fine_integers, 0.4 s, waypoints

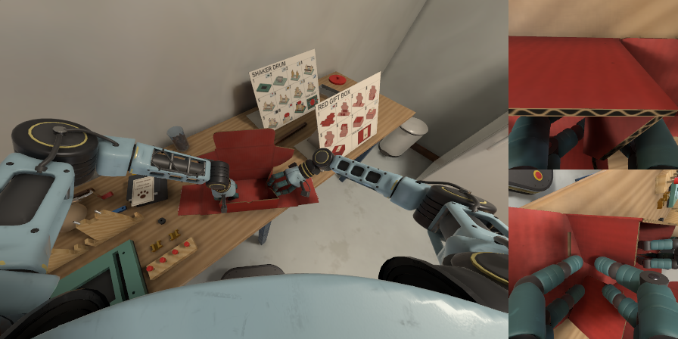R 430 -115 43, -8 74 -66, -7 66 75, 11, tips 19 -18 131, 19 9 127, -19 18 131, -19 -18 131. L 431 77 19, 20 1 -98, -2 100 1, 0, tips 18 5 128, 19 -9 128, -19 -4 128, -19 10 130. Base. Head -5 56. Camera 121 -9 650, 56 -5 -83, -9 -100 0
42989,-11484,4257,1522,-28191,-12647,1139,1896,-1837,13085,1857,922,12733,-1857,1795,13079,-1857,-1798,13104,43131,7674,1933,-270,29438,185,0,1811,516,12845,1857,-921,12809,-1857,-434,12777,-1857,1041,13033,0,0,0,-873,9783

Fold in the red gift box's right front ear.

41250,-8763,4167,2385,-27897,-12515,2969,1896,-1909,13127,1857,2726,13294,-1857,1834,13092,-1857,-1769,13084,43058,7652,776,-311,29299,74,0,1889,-311,12600,1857,255,12334,-1857,388,12369,-1857,-520,12304,-1,14,-2,-869,9782
